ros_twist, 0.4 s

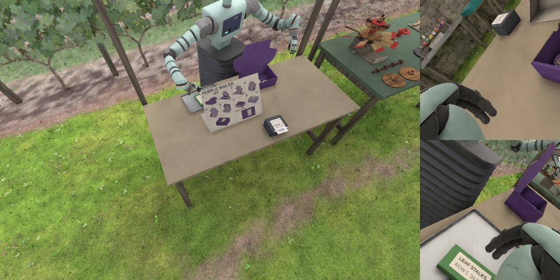R 280 -521 898, -20 3 -98, 13 99 0, 57, tips 13 4 105, 18 74 105, 3 74 105. L 484 278 974, 0 0 -100, -87 50 0, 40, tips 13 -13 104, 18 -65 105, 3 -65 105. Base. Camera 1211 -1077 1964, -43 31 -85, 63 78 -3

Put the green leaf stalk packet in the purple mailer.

right_twist: {linear: {x: 0.025, y: 0.060, z: -0.082}, angular: {x: 0.00, y: 0.00, z: 0.00}}
right_gripper: {position: 0.069}
right_thumb: {thumb_x: 0.000, thumb_y: -0.016, thumb_z: 0.000}
right_index: {index_x: 0.000, index_y: 0.015, index_z: 0.000}
right_middle: {middle_x: 0.000, middle_y: 0.015, middle_z: 0.000}
left_twist: {linear: {x: 0.000, y: 0.000, z: 0.000}, angular: {x: 0.00, y: 0.00, z: 0.00}}
left_gripper: {position: 0.040}
left_thumb: {thumb_x: 0.000, thumb_y: 0.000, thumb_z: 0.000}
left_index: {index_x: 0.000, index_y: 0.000, index_z: 0.000}
left_middle: {middle_x: 0.000, middle_y: 0.000, middle_z: 0.000}
cmd_vel: {linear: {x: 0.000, y: 0.000}, angular: {z: 0.000}}
